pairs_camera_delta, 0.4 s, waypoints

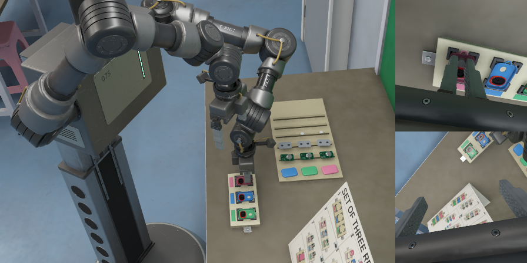R 87 -4 1358, 11 73 68, 52 -62 59, 110. L 165 151 1753, 11 73 68, 0 68 -73, 12. Camera 1349, -11 -73 -68

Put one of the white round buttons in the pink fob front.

R: position x=+0 y=+1 z=-1 | L: position x=+0 y=+0 z=+0 rotation rx=+0.1 ry=+0.0 rz=+0.0 grip=+6
